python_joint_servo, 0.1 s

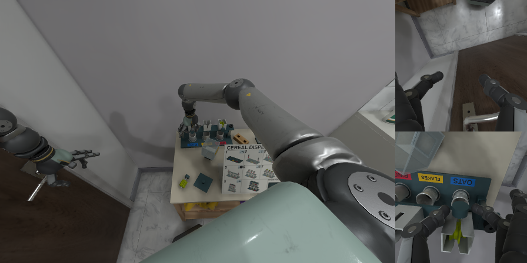R joints 87 18 -116 50 -67 11 46, 675 -245 157, 3 -6 -100, 19 98 -5, 36, tips 0 -28 145, 23 85 142, 0 25 146, -23 85 141. L joints 107 48 -118 94 -74 10 92, 554 333 277, 0 0 -100, -74 68 0, 60, tips 0 40 145, 23 -103 129, 0 -38 147, -23 -102 129. Torso joints 833. Base. Head -25 48. Camera 128 -32 808, 60 -28 -75, -42 -91 0
right.servo_j([1.519, 0.321, -2.028, 0.877, -1.166, 0.189, 0.806])
right.gripper.move(0.036)
right.move_thumb(0.000, -0.028, 0.145)
right.move_index(0.023, 0.085, 0.142)
right.move_middle(0.000, 0.025, 0.146)
right.move_ring(-0.023, 0.085, 0.141)
left.servo_j([1.875, 0.843, -2.068, 1.639, -1.291, 0.177, 1.600])
left.gripper.move(0.060)
left.move_thumb(0.000, 0.040, 0.145)
left.move_index(0.023, -0.103, 0.129)
left.move_middle(0.000, -0.038, 0.147)
left.move_ring(-0.023, -0.102, 0.129)
torso.move(0.833)
base.move(0.000, 0.000, 0.000)
head.move(-0.434, 0.839)

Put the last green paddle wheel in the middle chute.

right.servo_j([1.522, 0.324, -2.026, 0.882, -1.170, 0.187, 0.808])
right.gripper.move(0.039)
right.move_thumb(0.000, -0.030, 0.145)
right.move_index(0.023, 0.099, 0.132)
right.move_middle(0.000, 0.026, 0.146)
right.move_ring(-0.023, 0.099, 0.133)
left.gripper.move(0.061)
left.move_index(0.023, -0.102, 0.130)
left.move_middle(0.000, -0.039, 0.147)
head.move(-0.431, 0.839)
